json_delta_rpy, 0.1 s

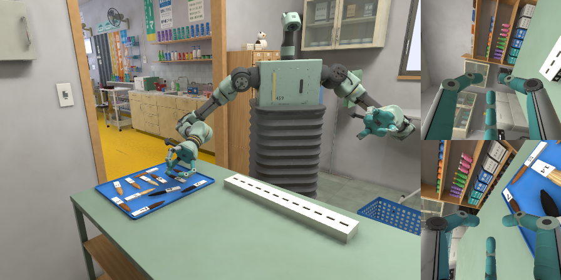R 465 -495 111, 82 -41 -40, -31 25 -91, 43, tips 0 -30 133, 26 15 132, -25 15 132. L 526 142 276, 75 -66 3, -41 -50 -76, 34, tips 0 25 147, 22 -12 146, -21 -12 146. Base. Camera 1304 -315 487, -96 -4 -29, -3 100 -3

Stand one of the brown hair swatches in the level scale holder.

{"right": {"position": {"x": -12.1, "y": -4.4, "z": -5.0}, "rotation": {"roll": 2.9, "pitch": 4.7, "yaw": -2.2}}, "left": {"position": {"x": 0.3, "y": -4.9, "z": -7.0}, "rotation": {"roll": -2.5, "pitch": 9.7, "yaw": -0.5}}}
